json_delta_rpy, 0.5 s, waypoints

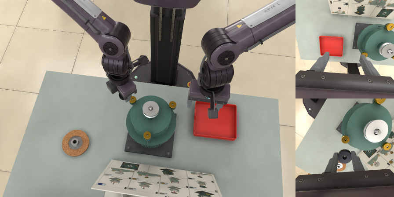R 431 -92 296, 0 1 -100, 70 72 1, 33. L 456 177 349, 0 0 -100, 1 -100 0, 79. Base. Camera 842 75 1178, -42 -8 -90, -16 99 -2

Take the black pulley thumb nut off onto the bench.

{"right": {"position": {"x": -38.5, "y": -149.7, "z": -130.2}, "rotation": {"roll": -0.4, "pitch": 0.2, "yaw": -29.6}, "grip": 0.19}, "left": {"position": {"x": -2.9, "y": -170.2, "z": -0.6}, "rotation": {"roll": -0.3, "pitch": 0.0, "yaw": 0.0}}}
